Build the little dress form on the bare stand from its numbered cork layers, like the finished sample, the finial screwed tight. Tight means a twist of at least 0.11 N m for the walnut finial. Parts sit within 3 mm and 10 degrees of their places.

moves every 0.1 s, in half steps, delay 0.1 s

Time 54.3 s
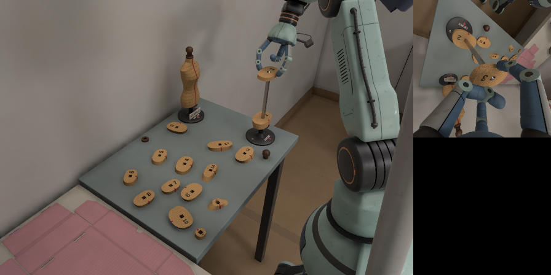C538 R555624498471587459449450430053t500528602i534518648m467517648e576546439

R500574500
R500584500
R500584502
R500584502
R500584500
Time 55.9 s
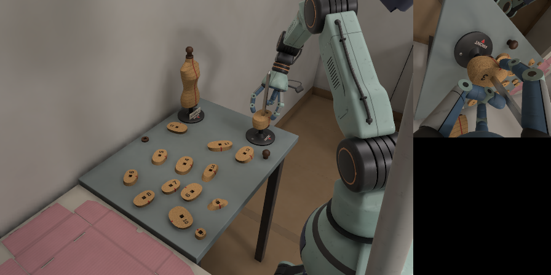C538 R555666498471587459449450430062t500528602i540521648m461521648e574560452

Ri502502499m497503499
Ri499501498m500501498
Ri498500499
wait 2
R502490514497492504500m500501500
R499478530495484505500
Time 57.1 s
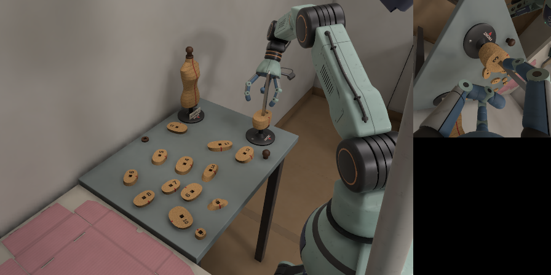C538 R551659509477582447467442425068t500528602i543524647m458524647e572575462

R402504491493484503500
R395514460498490502500
R393522433502496500500
R399526418504500501500
R408528413504502501500
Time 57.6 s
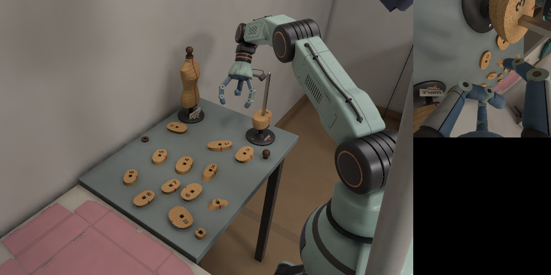C538 R525661503483579441478439424067t500528602i543524647m458524647e558582461

R412532410506504499500
R413534406508504499500
R415536404509504497500
R419536407509504497500
R420538411508504499500
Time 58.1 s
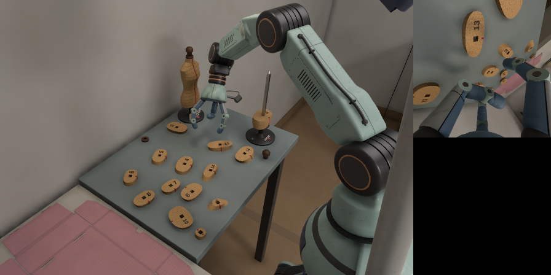C538 R501670478483583447475444421068t500528602i543524647m458524647e545569447

R427540418508504499500
R448532442506504499500
R469522465504502499500
R486510484
hold
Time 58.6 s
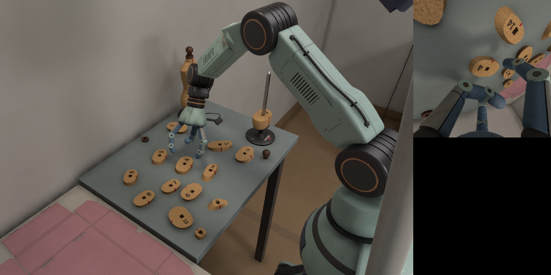C538 R485680459483586453472450418068t500528602i543524647m458524647e535567438

hold
hold
R502516500
R502532500
R500536500
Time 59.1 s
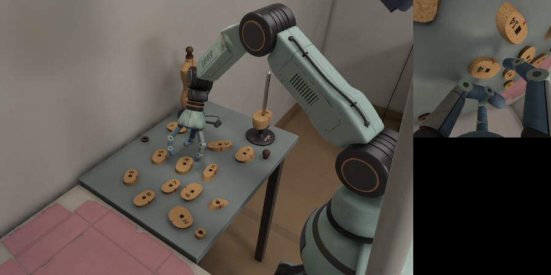C538 R485682459483586453472450418068t500528602i543524647m458524647e535568438

R498530500
R500518500
hold
hold
R500500500
Ri492496500m508495500
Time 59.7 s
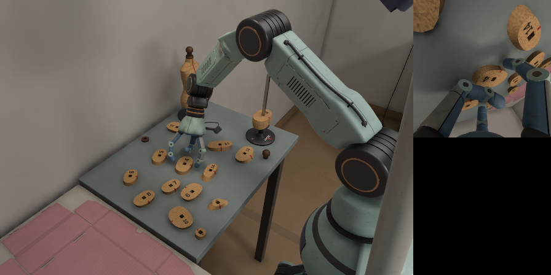C538 R485687459483586453472450418067t500528602i543524647m458524647e533572440

Ri493496501m506496501
Ri493496501m506496501
Ri494496500m506497500
Ri493496500m507496500
Ri493496500m507496500
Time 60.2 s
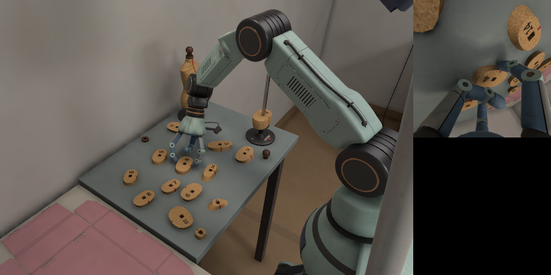C538 R485688459483586453472450418055t500528602i534519648m466520647e533572440

Ri493496500m506496500
Ri493496499m507496500
Ri492497499
Rm507497499
Ri493498499
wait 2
R502492502
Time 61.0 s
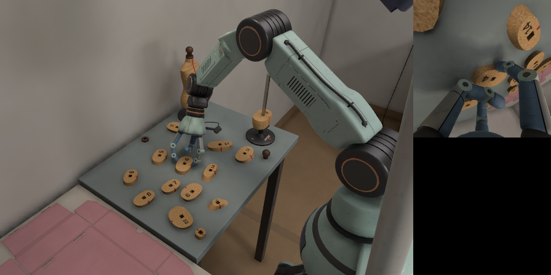C538 R485687459483586453472450418050t500528602i531517648m469517648e533571440

R505478505
R518456515
R532436527500502498500
R545416539502504498500
R552404546502506498500
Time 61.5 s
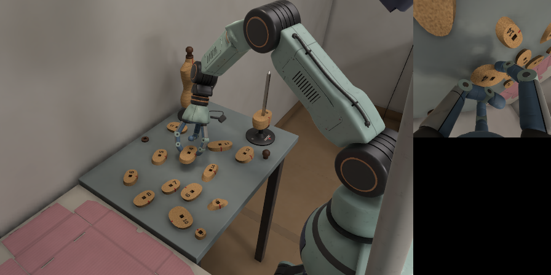C538 R490676463483587453470450418049t500528602i531516648m469516648e537566439

R555400549
R555400549500504498500
R557398551502504498500
R559400551502506498500
R563404550500508498500
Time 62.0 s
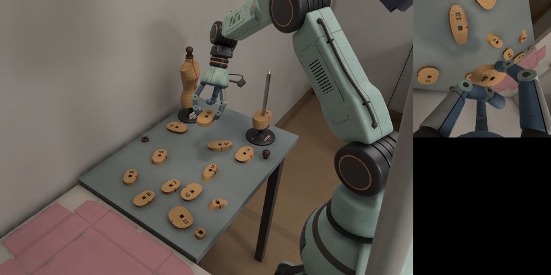C538 R505648477481588457466453419049t500528602i531516648m469516648e550553436

R568408547500508500500
R576412546498510500500
R582418545498512500500
R588426544498514500500
R593434538496516499500
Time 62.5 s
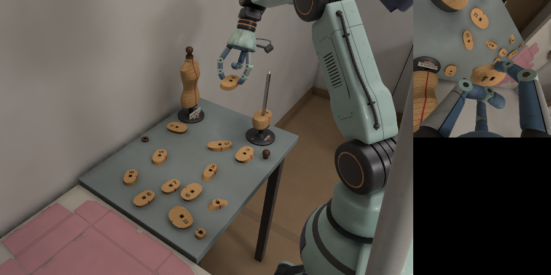C538 R525624491477588459458453423049t500528602i531516648m469516648e562547435

R598448535496516501500
R597468529496516501500
R572488517498510500500
R543500509498506500500
R520504503
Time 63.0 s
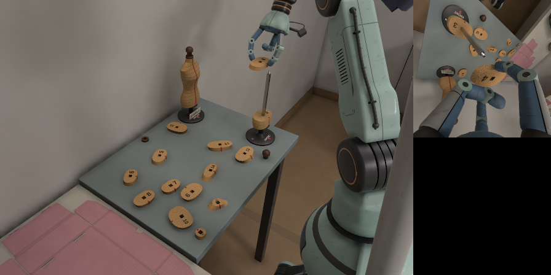C538 R548614498470587460449450430049t500528602i531516648m469516648e573545437

hold
hold
hold
R514504500
R528510500
R529516498
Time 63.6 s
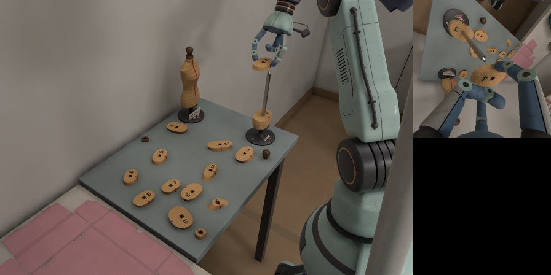C538 R551615498470586460448450431049t500528602i531516648m469516648e575545438

R518522499502500500500
R508526499
R502528500
R500530500
R500534500
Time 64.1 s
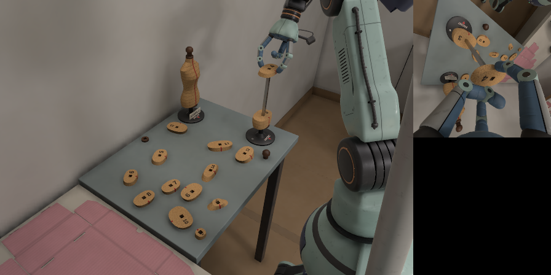C538 R555621498470587460448450430049t500528602i531516648m469516648e576546438

R500550500
R500570502
R500580502
R500580500
R500582500
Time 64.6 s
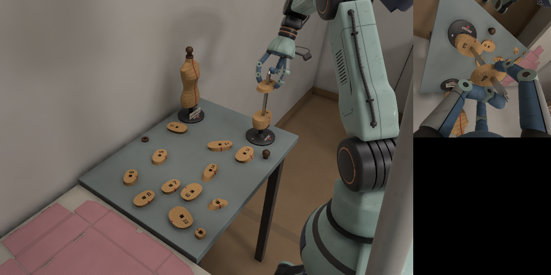C538 R555636498470587460448450431049t500528602i531516648m469515648e576549442

R500580502
R500576502
R500572502
R500552500
R498532500
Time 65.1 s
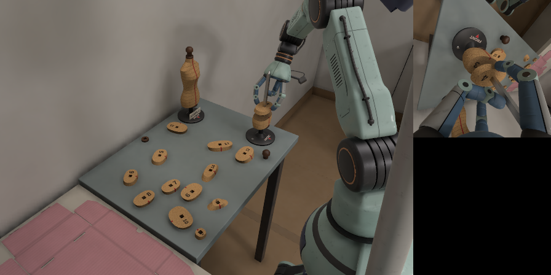C538 R555658498470587460448450431049t500528602i531516649m469516648e575557450

R498514500
R500504500
hold
hold
Ri507504500m493504500
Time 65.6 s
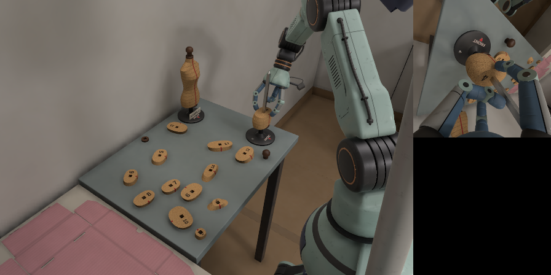C538 R555662498470587460448450430049t500528602i531516649m470515648e575559451

Ri508505500m492504500
Ri508505500m492505500
Ri506504499m494504499
Ri502502499m497503499
Ri500502499m499502499
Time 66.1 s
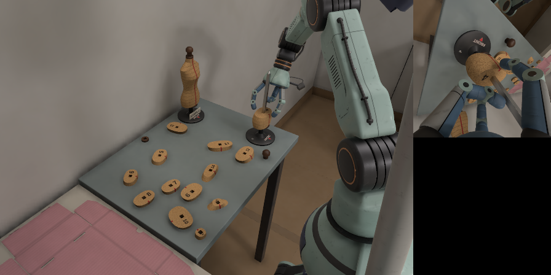C538 R555662498470587460448450430062t500528602i540521648m461521648e575558451

Ri499501499
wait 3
R500492514498494500500
R500482528498488500500m500500499
R489476547498480500500
R475470559498474502500
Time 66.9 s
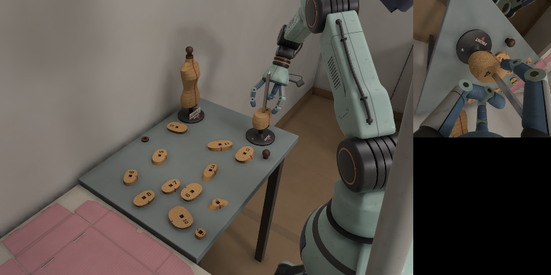C538 R555660501472586458451450429063t500528602i539522647m461522647e574561453

R449478555498474502500
R423486541500476500500
R402498507502482498500
R390510475504490499500
R390516451506494499500
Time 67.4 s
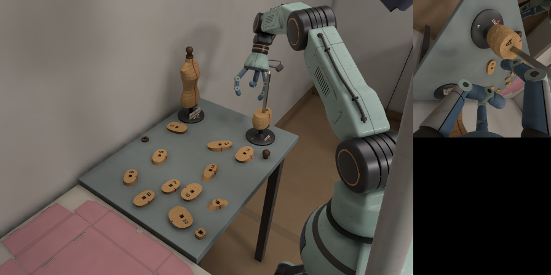C538 R539656512482586453468449420062t500528602i539522647m461522646e566575460

R392520437506498499500
R399522430506500499500
R404524429506500499500
R404526429506500499500
R402528428506498499500
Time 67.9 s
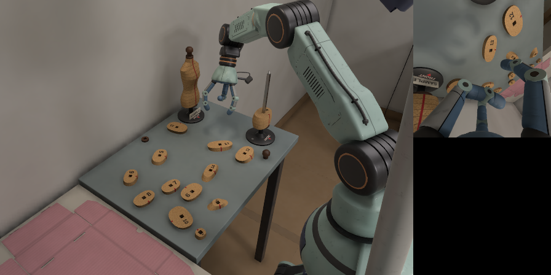C538 R511661495485589457470455416063t500528602i539522647m461522646e551568449

R401530430
R401532434502496500500
R399536446498494502500
R396540454493492503500
R399544460491490505500
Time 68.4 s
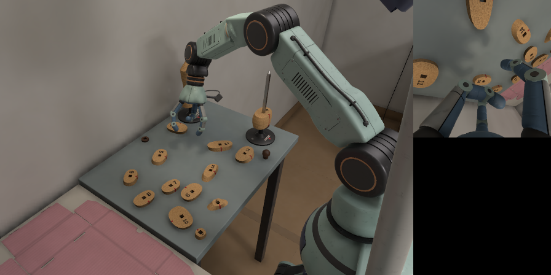C538 R484670477488590459472457414063t500528602i539522647m461522646e536570442

R410542468491492505500
R437534478491494503500
R463524488493496503500
R482512497
hold
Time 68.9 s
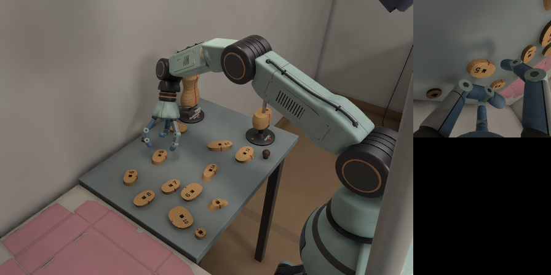C538 R463680469489587451479450416062t500528602i539522647m461522646e525589442

hold
hold
R500514502500498500500
R499528504
R499534504502498500500
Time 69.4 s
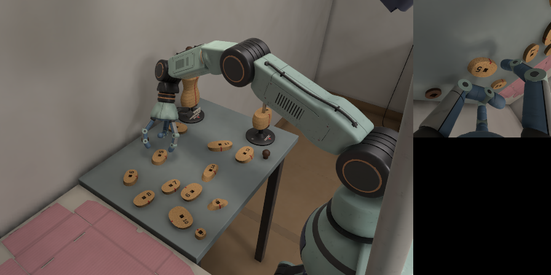C538 R463681469489586451480450416063t500528602i539522647m461522646e524591442

R500530502
R500518500
hold
hold
hold
Ri492496499m507497500
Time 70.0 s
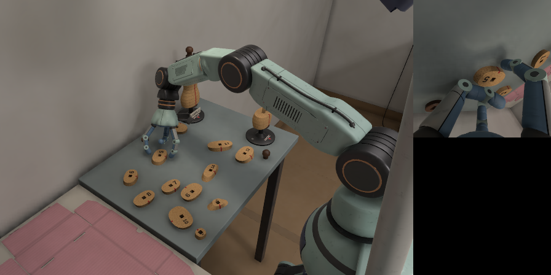C538 R463687470489587452481450415063t500528602i539522647m461522646e524595443

Ri495497501m504498502
Ri495497501m504498502
Ri496498501m505498501
Ri494497500m506497500
Ri494497500m507496500
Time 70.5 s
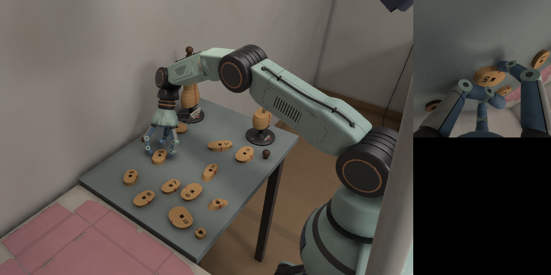C538 R463687470489587452481450415053t500528602i532519648m467519648e524595443

Ri494497500m506496500
Ri494496500m506496500
Ri494496500m507496499
Ri493496499
Ri493497499
hold
R500500500i493498499
R502492500
